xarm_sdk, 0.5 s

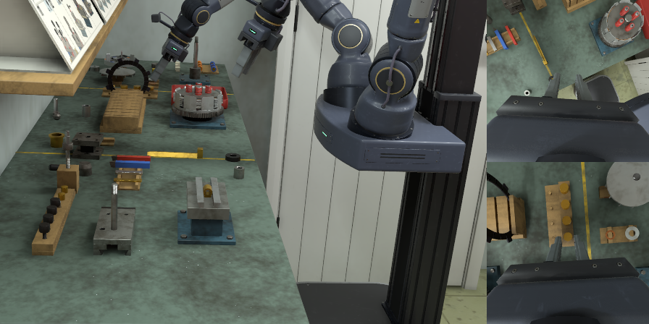R 623 -275 60, 50 -1 -87, -1 -100 0, 24. L 428 237 195, 36 -22 -91, -51 -86 1, 30. Base. Camera 607 1759 507, -12 -94 -33, -99 11 7
right.set_servo_cartesian([622.5, -275.4, 59.5, 180.0, -30.0, -0.8])
right.set_gripper_position(186)
left.set_servo_cartesian([428.1, 237.0, 194.6, 179.7, -24.9, -30.5])
left.set_gripper_position(232)
base.move(0.0, 0.0, 0.0)

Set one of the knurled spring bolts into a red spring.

right.set_servo_cartesian([638.1, -274.1, 32.6, 180.0, -30.1, -0.7])
right.set_gripper_position(232)
left.set_servo_cartesian([428.2, 237.0, 194.5, 179.6, -24.9, -30.5])
base.move(0.0, 0.2, 0.0)
